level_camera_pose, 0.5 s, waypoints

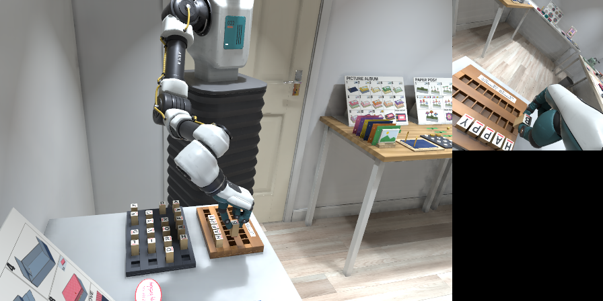R 60 508 676, 4 100 1, 97 -4 26, 5, tips 15 32 124, 16 61 125, 6 45 62, -10 43 56, -22 41 51. Base. Camera 578, 3 41 91, 100 -7 0
R515627419504600501597496526005t500500500i500500500m500500500r500500500l500500500 B500500500

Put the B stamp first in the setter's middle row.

R515631419504600501597496526000t501511496i501490496m500500501
